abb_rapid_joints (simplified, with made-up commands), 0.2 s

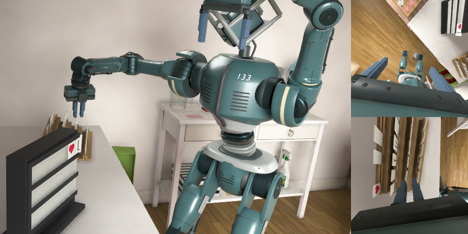R joints 116 101 -114 108 -104 102 -61, 289 -554 167, -14 -19 -97, -92 38 6, 15. L joints 160 13 -132 67 -25 106 -143, 399 120 556, 0 0 -100, 0 -100 0, 110. Torso joints 385. Base. Camera 1288 646 637, -78 -56 -28, -61 79 11
T_ROB_R: MoveAbsJ [115.7,100.5,-113.9,108.0,-104.0,102.2,-61.0], v10, fine, tool0;
T_ROB_R: g_MoveTo 15.0;
T_ROB_L: MoveAbsJ [159.8,13.1,-132.2,67.4,-24.5,106.3,-142.9], v10, fine, tool0;
T_ROB_L: g_MoveTo 110.0;
Set_torso [385.4];
Set_base [0.0,0.0,0.0];

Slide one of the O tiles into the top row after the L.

T_ROB_R: MoveAbsJ [116.7,104.2,-116.5,103.8,-110.5,103.6,-53.5], v300, fine, tool0;
T_ROB_R: g_MoveTo 15.6;
T_ROB_L: MoveAbsJ [159.8,13.3,-132.3,68.1,-24.6,105.8,-142.7], v20, fine, tool0;
Set_torso [387.5];
Set_base [-0.1,-0.1,0.0];
